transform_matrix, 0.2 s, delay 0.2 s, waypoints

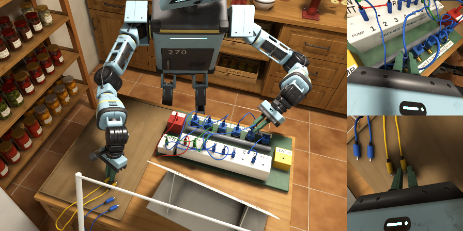R 718 -325 21, 26 -22 -94, -65 -76 0, 14. L 529 276 101, 34 -70 -63, -90 -44 0, 13. Base. Camera 1311 -75 1023, -68 0 -73, 0 100 1
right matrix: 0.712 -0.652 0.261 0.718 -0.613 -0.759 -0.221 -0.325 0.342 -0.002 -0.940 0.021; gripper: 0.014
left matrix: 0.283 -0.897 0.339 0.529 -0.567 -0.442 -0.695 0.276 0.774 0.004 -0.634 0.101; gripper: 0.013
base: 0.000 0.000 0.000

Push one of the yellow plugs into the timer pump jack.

right matrix: 0.711 -0.653 0.261 0.719 -0.616 -0.757 -0.216 -0.325 0.339 -0.007 -0.941 0.020; gripper: 0.000
left matrix: 0.288 -0.897 0.335 0.529 -0.573 -0.442 -0.690 0.276 0.767 0.007 -0.641 0.094; gripper: 0.000
